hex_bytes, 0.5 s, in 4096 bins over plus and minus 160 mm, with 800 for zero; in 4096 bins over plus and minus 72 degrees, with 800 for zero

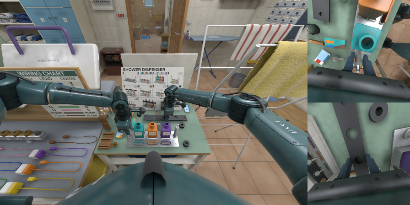R 81 540 430, -7 100 0, 3 0 -100, 43. L -135 484 297, -1 100 0, 1 0 -100, 25. Base. Head 0 44. Camera 563, 0 69 72, 100 0 0

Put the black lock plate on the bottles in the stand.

7E881A782800800800B317DE807625800800800C10800800800800800
